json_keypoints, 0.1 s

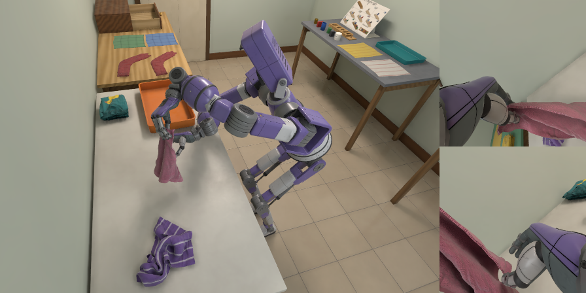R 610 42 174, 61 70 -37, 76 -65 0, 40, tips 14 19 125, 21 74 126, 4 74 125, -13 75 122. L 618 116 356, -6 58 -81, -90 -39 -21, 0, tips 15 -43 125, 21 -55 127, 3 -50 126, -13 -47 121. Base. Camera 666 850 1034, -24 -66 -71, -96 29 5
{"right": {"points": [537.5, -42.8, 218.1, 587.6, 61.2, 173.5, 633.0, 22.1, 173.7], "thumb": [14.4, 19.4, 124.9], "index": [21.1, 74.4, 125.8], "middle": [3.9, 74.2, 125.4], "ring": [-12.8, 74.9, 121.8]}, "left": {"points": [625.9, 47.2, 454.1, 609.2, 112.6, 354.3, 627.1, 120.4, 358.5], "thumb": [15.3, -42.8, 125.2], "index": [20.9, -55.0, 126.6], "middle": [3.4, -49.8, 126.2], "ring": [-12.7, -46.9, 121.4]}, "base": [0.0, 0.0, 0.000]}

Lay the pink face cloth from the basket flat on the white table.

{"right": {"points": [538.2, -41.5, 219.1, 588.3, 62.4, 174.5, 633.7, 23.4, 174.7], "thumb": [14.6, 19.3, 124.9], "index": [21.1, 74.5, 125.7], "middle": [4.0, 74.3, 125.3], "ring": [-12.8, 75.0, 121.8]}, "left": {"points": [625.9, 47.1, 454.2, 609.2, 112.5, 354.5, 627.1, 120.4, 358.6], "thumb": [19.7, -79.1, 106.8], "index": [19.4, -31.5, 116.2], "middle": [4.9, -38.2, 119.7], "ring": [-12.6, -47.3, 121.1]}, "base": [0.1, -0.3, 0.000]}
